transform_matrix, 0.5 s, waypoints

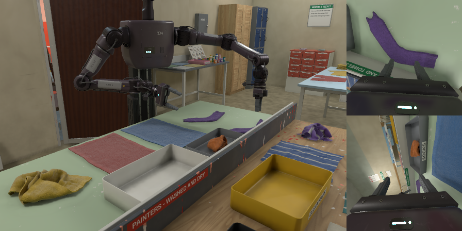R 403 0 198, 82 50 -28, -30 -3 -95, 80. L 511 484 110, 16 -12 -98, -51 84 -19, 56. Base. Camera 1564 -671 562, -83 46 -31, 49 87 0
right matrix: 0.480 -0.302 0.823 0.403 -0.868 -0.029 0.496 0.000 -0.126 -0.953 -0.276 0.198; gripper: 0.080
left matrix: -0.845 -0.511 0.158 0.511 -0.531 0.839 -0.123 0.484 -0.070 -0.188 -0.980 0.110; gripper: 0.056
base: 0.000 0.000 0.000

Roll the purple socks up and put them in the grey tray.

right matrix: 0.505 0.252 0.826 0.403 -0.434 -0.753 0.494 0.000 0.747 -0.608 -0.271 0.198
left matrix: -0.832 -0.542 0.115 0.488 -0.551 0.832 -0.069 0.558 -0.059 -0.121 -0.991 0.076
